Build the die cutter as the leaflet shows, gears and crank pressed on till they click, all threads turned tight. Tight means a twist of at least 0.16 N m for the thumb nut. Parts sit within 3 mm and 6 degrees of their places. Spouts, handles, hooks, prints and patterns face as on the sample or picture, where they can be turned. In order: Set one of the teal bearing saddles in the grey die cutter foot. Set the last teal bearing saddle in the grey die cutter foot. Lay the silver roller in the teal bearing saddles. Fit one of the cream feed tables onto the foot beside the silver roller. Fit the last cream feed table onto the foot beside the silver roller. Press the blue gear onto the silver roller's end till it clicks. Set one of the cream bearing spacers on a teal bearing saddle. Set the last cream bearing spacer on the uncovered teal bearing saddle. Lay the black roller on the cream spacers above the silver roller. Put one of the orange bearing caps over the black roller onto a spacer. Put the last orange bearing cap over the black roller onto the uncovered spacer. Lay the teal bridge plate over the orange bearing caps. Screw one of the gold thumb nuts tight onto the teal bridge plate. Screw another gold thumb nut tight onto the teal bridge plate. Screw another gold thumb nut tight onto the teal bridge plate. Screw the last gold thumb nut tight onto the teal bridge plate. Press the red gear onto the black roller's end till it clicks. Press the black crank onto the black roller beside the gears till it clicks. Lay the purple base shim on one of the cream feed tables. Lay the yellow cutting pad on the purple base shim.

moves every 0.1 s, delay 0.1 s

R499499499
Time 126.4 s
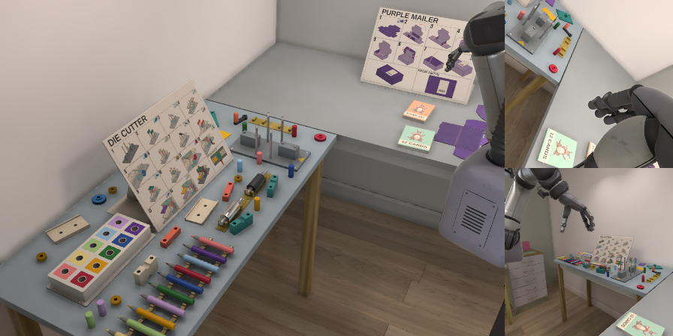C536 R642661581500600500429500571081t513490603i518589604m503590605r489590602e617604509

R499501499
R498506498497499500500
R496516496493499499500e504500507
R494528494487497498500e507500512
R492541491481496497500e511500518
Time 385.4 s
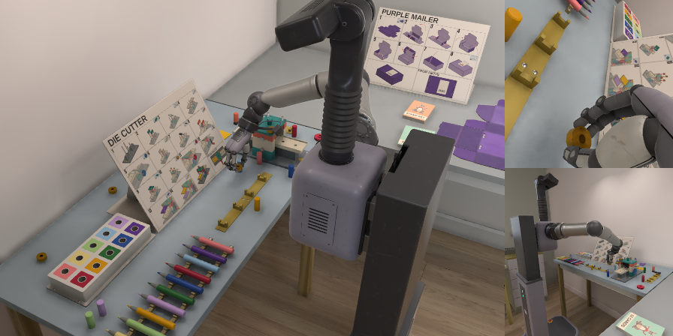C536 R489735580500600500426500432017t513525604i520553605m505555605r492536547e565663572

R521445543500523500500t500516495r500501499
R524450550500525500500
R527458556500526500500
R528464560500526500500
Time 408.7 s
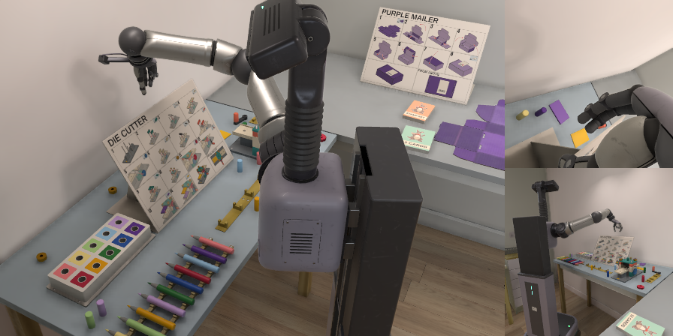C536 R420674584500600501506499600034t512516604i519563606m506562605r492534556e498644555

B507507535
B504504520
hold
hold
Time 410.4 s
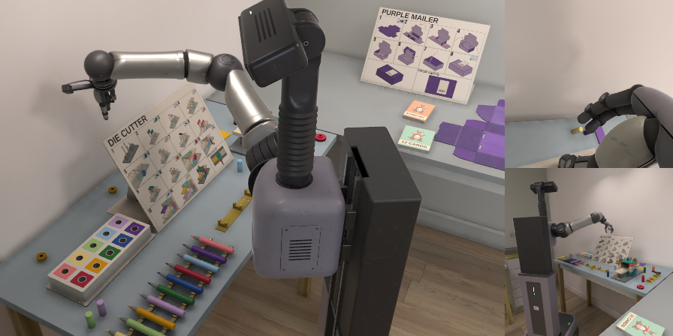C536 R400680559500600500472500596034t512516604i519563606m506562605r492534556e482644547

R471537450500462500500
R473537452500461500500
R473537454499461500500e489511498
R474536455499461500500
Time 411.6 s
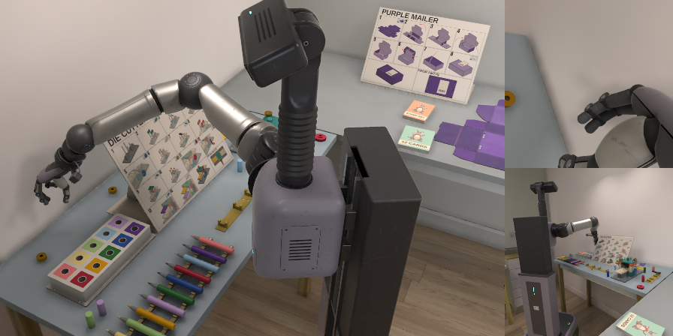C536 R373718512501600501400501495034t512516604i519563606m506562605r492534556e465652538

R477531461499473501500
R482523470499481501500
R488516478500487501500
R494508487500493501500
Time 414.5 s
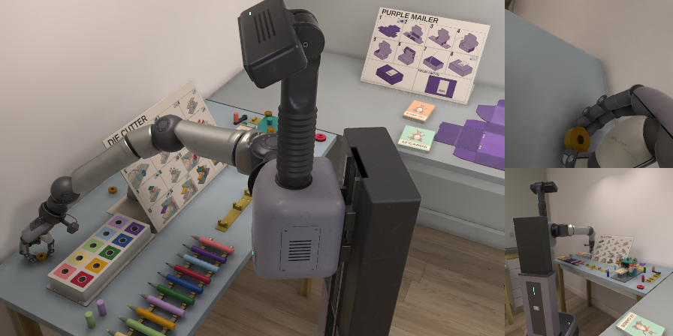C536 R364747495500600500407500462023t512521604i520556606m506557605r492534556e450672522

Rt500499500i500499500
Rt501507498i500496498m500497498r500500499
Rt502514496i499494497m499495497r500500497
Rt502519494i499491497m499494497
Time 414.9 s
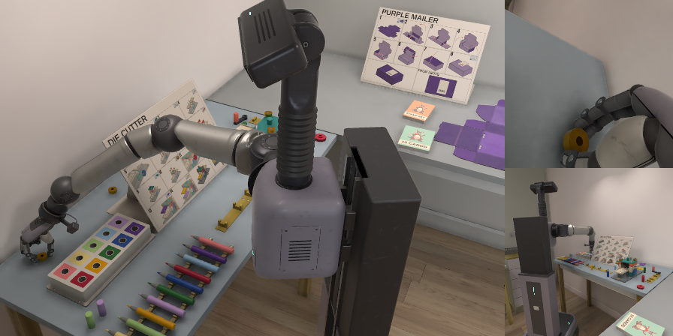C536 R364747495500600500407500462020t512520605i520553606m506553606r492534555e450672522

Rt502518495
Rm500493497r500500498
Ri498490497r500500498
Rt502516495r500500498
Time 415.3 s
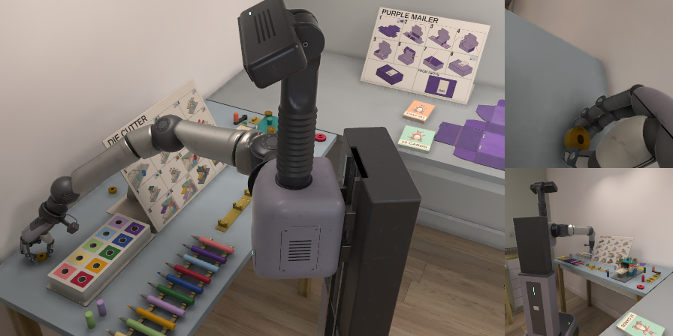C536 R364747495500600500407500462018t512523604i520554605m505553605r492534552e450672522

hold
Rr500500498
hold
R501493499
R501483499r500501498
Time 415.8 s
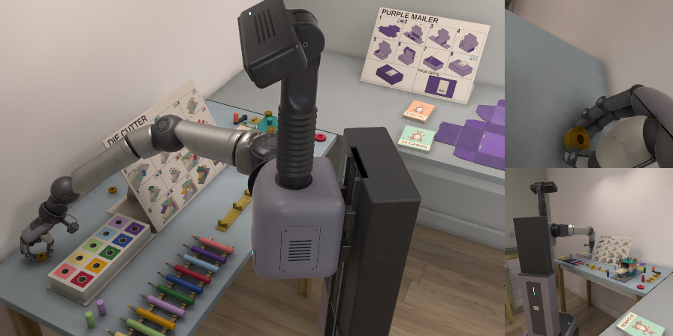C536 R364747495500600500407500462018t512523604i520553605m505553605r492534549e450672522

R507471501500495500500
R516461503500488500500
R528456507500478500500
R538456509500469500500r499501499
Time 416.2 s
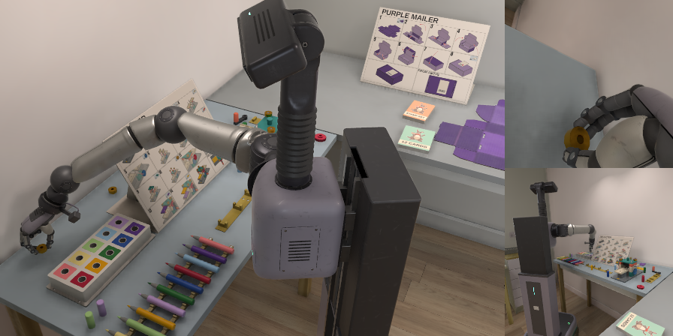C536 R366738495500600500410500456018t512523604i520553605m505553605r492535548e452668526

R545460511500463500500
R548464511500460500500e531501532
R548467511500459500500
R547470511500458500500
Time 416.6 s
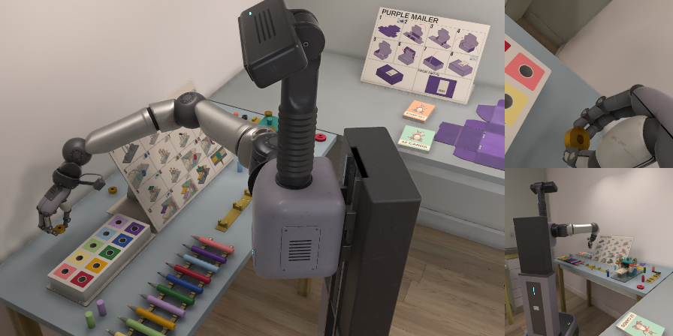C536 R381725499500600501435500424018t512523604i520553605m505553605r491536547e462665537

R547473512500458499500
R547474511500458499500
R548475511500458499500
R548475511499458499500
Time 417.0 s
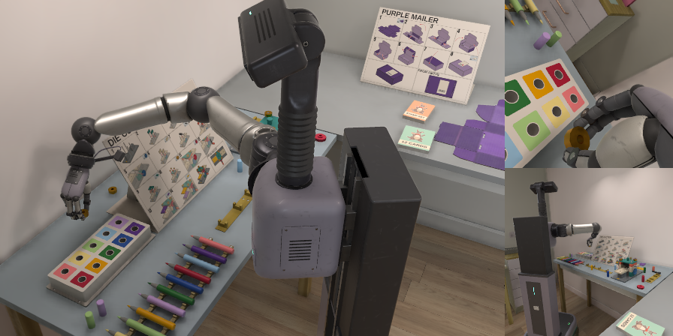C536 R394717503500600501471501404018t512523604i520553605m505553605r491536547e469664543

R550476512499458499500
R552477513500459499500
R553479513500461499500
R551483513500465499500
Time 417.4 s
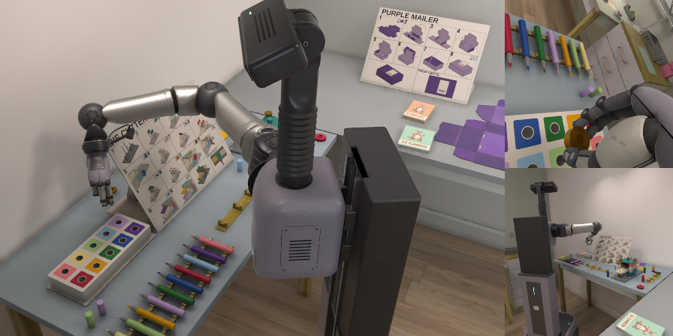C536 R410710507499600500519500402018t512523604i520553605m505553605r491536547e474663547

R544488511500472499500
R534494508500479500500
R522498505500487499500
hold
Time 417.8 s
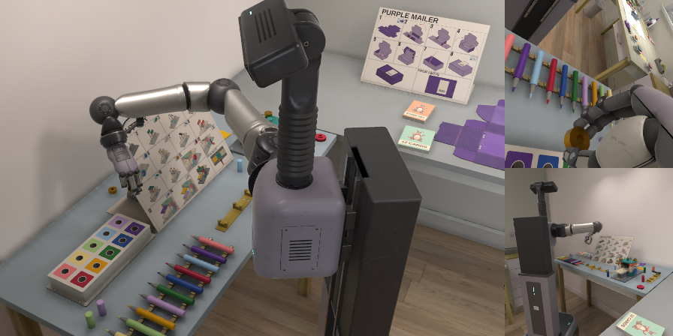C536 R426705512499600500553500415018t512523604i520553605m505553605r491536547e481662550

hold
hold
R501499499
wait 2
Rm500494498 B497495495
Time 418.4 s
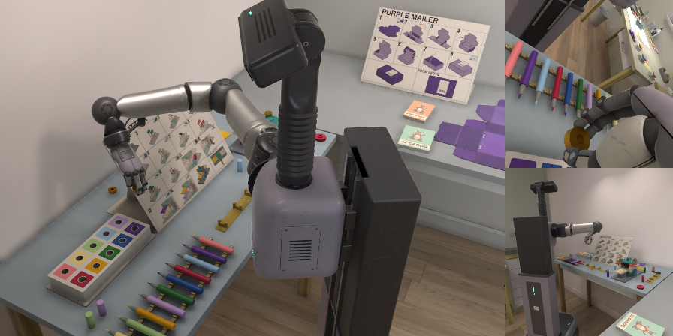C536 R428705512500600500556500417018t512523604i520553605m505553605r491536547e482662551

B492487485
B485476474
R503499503500500501500 B478467463
R503499502 B472459454
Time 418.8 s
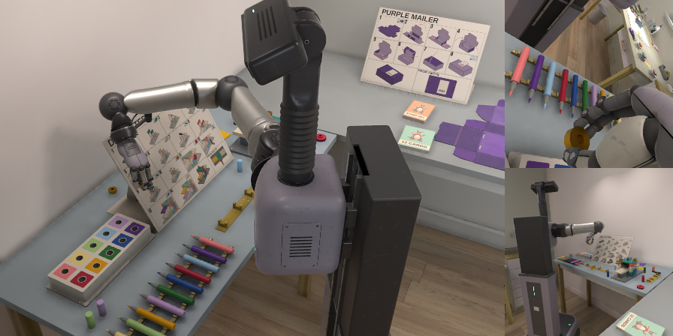C536 R432705520501600500553500415018t512523604i520554605m505553605r491536547e488662557

B468453446
B464448440
B461444436
B460442433
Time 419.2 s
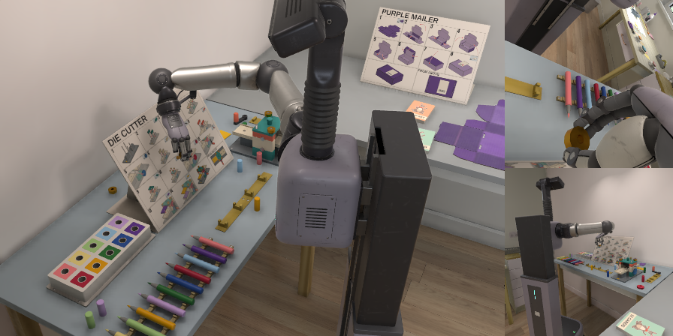C536 R456705553500600500540500408018t512523604i520554605m505553605r491536547e517662581

B460442433
B460443434
B462446438
B466451443
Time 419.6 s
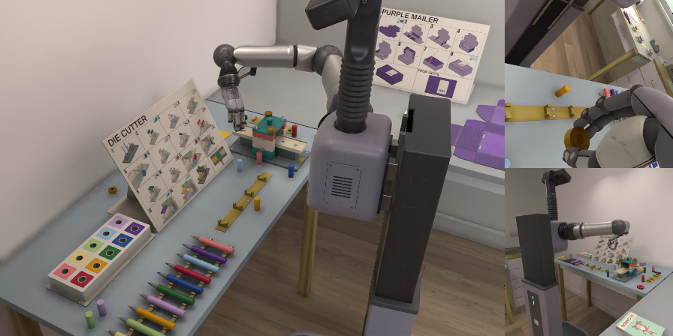C536 R493705590500600500522500402018t512523604i520554605m506553605r491536547e558662606

R500499498 B471457450
B476464459
B482473469
B489482480
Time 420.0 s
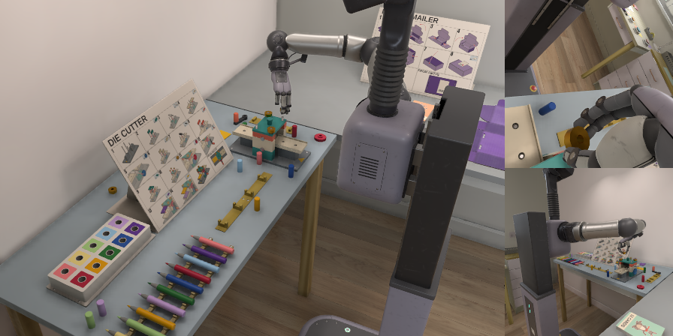C536 R526705613500600500507500400018t512523604i520554605m506553605r491536547e592662619

B495492491
hold
hold
hold
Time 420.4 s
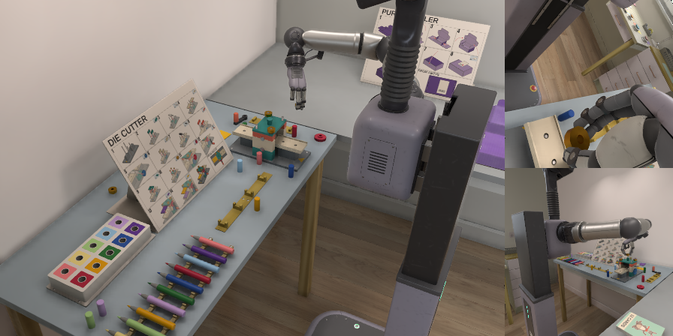C536 R535705617500600500504500400018t512523604i520554605m506553605r491536547e601662622

hold
hold
hold
hold
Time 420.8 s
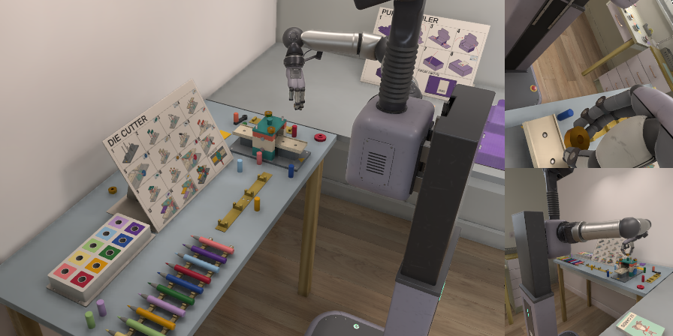C536 R534705617500600500504500400018t512523604i520554605m506553605r491536547e601662622

R493498502
R485499506
R476507511
R471516513
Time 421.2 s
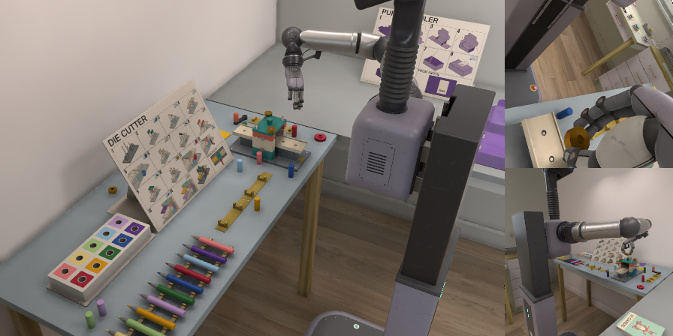C536 R533705618500600500504500400018t512523604i520554605m506553605r491536547e599662622

R474521511
R481519508
R490512504
hold
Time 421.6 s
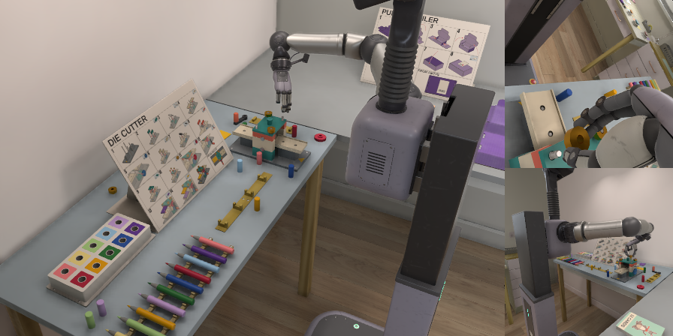C536 R525710622500600500504500400018t512523604i520554605m506553605r491536547e589662622

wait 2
R500499498
hold
R500500499
R500502500
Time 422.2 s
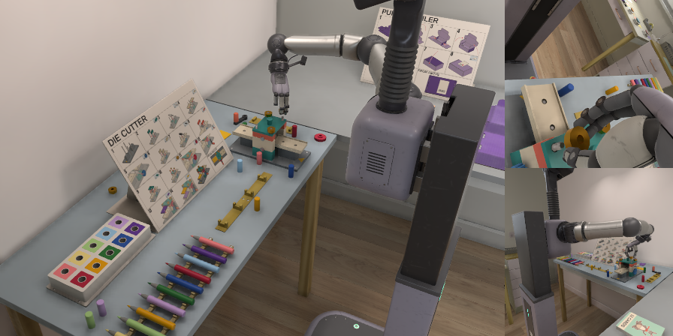C536 R523713623500600500504500400018t512523604i520554605m506553605r491536547e588662622

R500504500
R500505500
R500505500
R501506500
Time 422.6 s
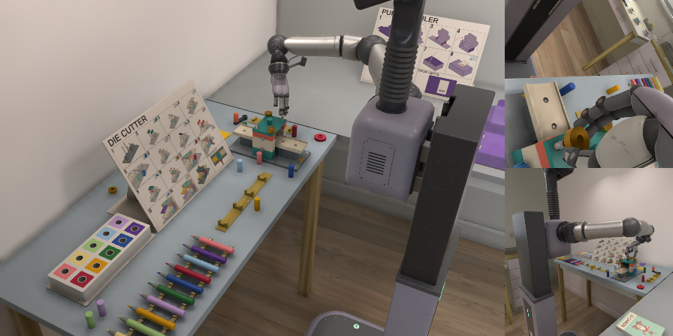C536 R523714623500600500504500400018t512523604i520554605m506553605r491536547e588663622

R501506499
R500506499
R500506499
R500506499
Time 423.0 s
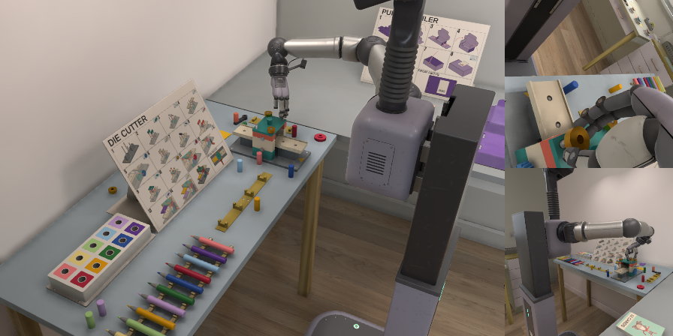C536 R523716623500600500504500400018t512523604i520554605m506553605r491536547e588663622

R500506499
R500505499
R500504499
hold
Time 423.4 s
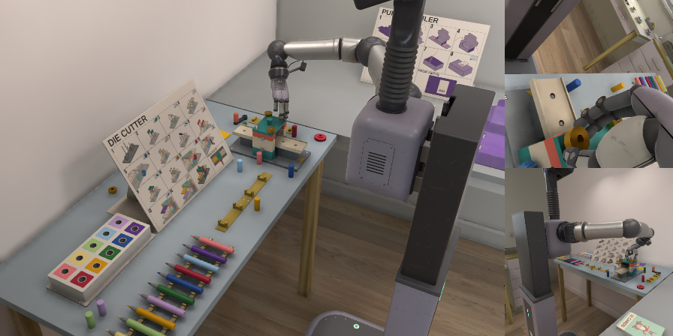C536 R523718623500600500504500400018t512523604i520554606m506553605r491536547e587664622

hold
R499502498t502512497i499492497m500495498
R499502497t501504499i500497499m500498499
R499502495t500499500i500501500m500501500
R499502495t500499500i500503500m500503500
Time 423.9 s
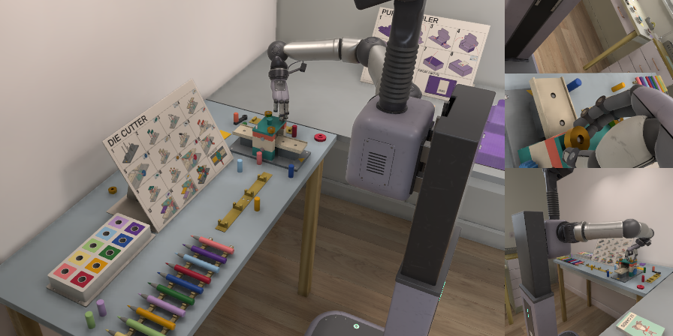C536 R523719623500600500504500400018t513522604i520553605m506553605r491536547e587664622

R499501494t500498499i500504500m500504500
R499500494t500498499i500505500m500505500
R499500494t500497500i500506500m500506500r500499504
R500500494r501498505
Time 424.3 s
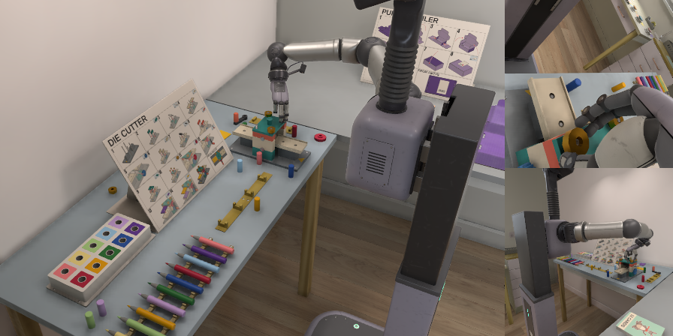C536 R523719622500600500504500400028t513517604i520557605m506557605r491536547e587664622

R505500494r501498506
R511499493r500499505
R513499489
R512499484t501505500r500500502
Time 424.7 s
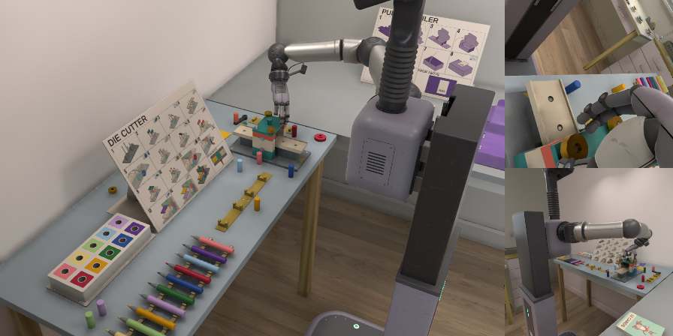C536 R524719621500600500504500400038t511511604i520562605m506561605r492534553e589664622

R504499480t501508500
R496499480t500510500
R488500484t498511499
R482500490t495509499
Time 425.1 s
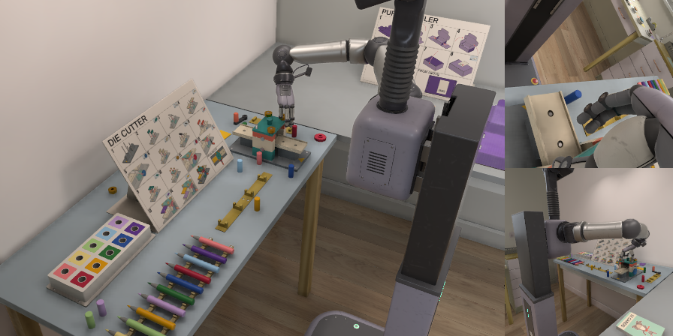C536 R527719617500600501503501400038t516511605i520562605m506562605r492533555e593664622

R480500499t493504499
R483500507
R489500514t497497500
R497499516t500496501e492503500
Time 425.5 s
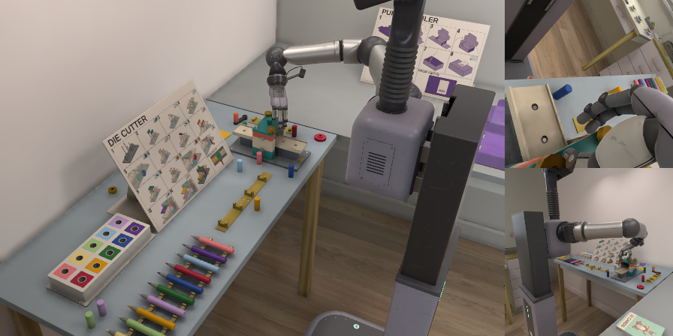C536 R521719614500600500504500400027t512522604i520562605m506562605r492534555e588663622

R505499516t501495501e502504500
R511499513t502495501
R517500507t503495501
R520499499t506496501
